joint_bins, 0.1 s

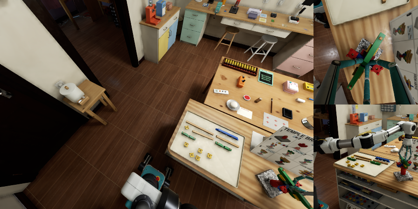R joints 134 72 -114 58 97 -105 28, 510 -734 154, -7 6 -100, 73 -67 -9, 11, tips 0 -16 200, 6 8 197, -6 8 197. Torso joints 192. Base. Camera 220 21 931, 41 25 -88, 50 -87 -1

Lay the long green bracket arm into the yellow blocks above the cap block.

127 127 128 126 128 128 127 0 128 126 129 130 129 128 127 129 129 128 128 128 128
